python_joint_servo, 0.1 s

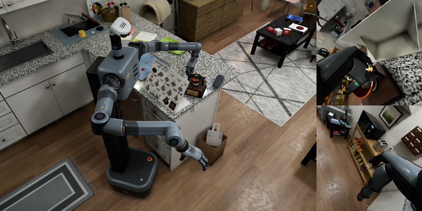R joints 52 93 -52 98 86 -51 20, 628 -446 399, 0 0 -100, 100 7 0, 96, tips 16 -13 122, 29 106 123, 6 107 124, -18 107 121. L joints 6 63 2 73 97 -103 -108, 406 535 182, 0 -1 -100, 13 99 -1, 28, tips 17 -25 123, 26 -70 125, 6 -69 124, -13 -41 66. Torso joints 925. Base. Camera 685 -1133 1494, -23 66 -71, 95 30 -2
right.servo_j([0.910, 1.616, -0.914, 1.707, 1.500, -0.888, 0.342])
right.gripper.move(0.096)
right.move_thumb(0.016, -0.013, 0.122)
right.move_index(0.029, 0.106, 0.123)
right.move_middle(0.006, 0.107, 0.124)
right.move_ring(-0.018, 0.107, 0.121)
left.servo_j([0.111, 1.097, 0.035, 1.271, 1.695, -1.791, -1.885])
left.gripper.move(0.028)
left.move_thumb(0.017, -0.025, 0.123)
left.move_index(0.026, -0.070, 0.125)
left.move_middle(0.006, -0.069, 0.124)
left.move_ring(-0.013, -0.041, 0.066)
torso.move(0.925)
base.move(0.000, 0.000, 0.000)

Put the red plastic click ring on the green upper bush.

right.move_thumb(0.017, -0.012, 0.122)
right.move_index(0.029, 0.107, 0.123)
left.servo_j([0.110, 1.101, 0.040, 1.278, 1.699, -1.795, -1.878])
left.gripper.move(0.027)
left.move_index(0.026, -0.069, 0.125)
left.move_middle(0.006, -0.069, 0.125)
